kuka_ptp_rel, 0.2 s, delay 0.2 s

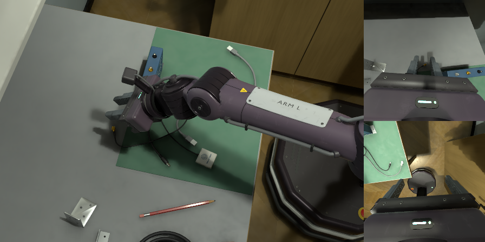R joints 133 18 -120 91 -76 40 157, 503 -91 1052, 0 0 -100, 0 -100 0, 110. L joints 105 58 -121 80 -30 -2 -72, 711 379 923, 70 -9 -71, -12 -99 0, 30. Torso joints 669. Camera 496 846 1834, 7 -46 -88, -96 -26 6

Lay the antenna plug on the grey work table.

END
